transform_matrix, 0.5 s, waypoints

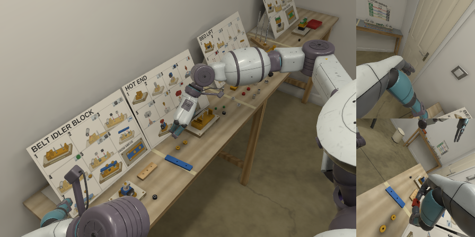R 681 -314 133, 33 -1 -94, -1 100 -1, 10, tips 24 35 133, 26 78 135, 9 54 86. L 697 343 424, 66 -44 -62, -42 -89 19, 119, tips 21 14 152, 30 -130 154, 6 -130 154. Base. Camera 294 543 1017, 31 -69 -65, -91 -41 0
right matrix: -0.944 -0.007 0.330 0.681 -0.009 1.000 -0.007 -0.314 -0.330 -0.010 -0.944 0.133; gripper: 0.010; thumb: 0.024 0.035 0.133; index: 0.026 0.078 0.135; middle: 0.009 0.054 0.086
left matrix: 0.631 -0.416 0.655 0.697 -0.131 -0.889 -0.438 0.343 0.765 0.191 -0.615 0.424; gripper: 0.119; thumb: 0.021 0.014 0.152; index: 0.030 -0.130 0.154; middle: 0.006 -0.130 0.154
base: 0.000 0.000 0.000

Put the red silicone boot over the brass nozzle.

right matrix: -0.927 0.181 0.328 0.738 0.169 0.984 -0.064 -0.120 -0.334 -0.004 -0.943 0.135; gripper: 0.008; thumb: 0.024 0.037 0.132; index: 0.026 0.076 0.134
left matrix: 0.630 -0.417 0.656 0.697 -0.130 -0.889 -0.439 0.343 0.766 0.191 -0.614 0.424
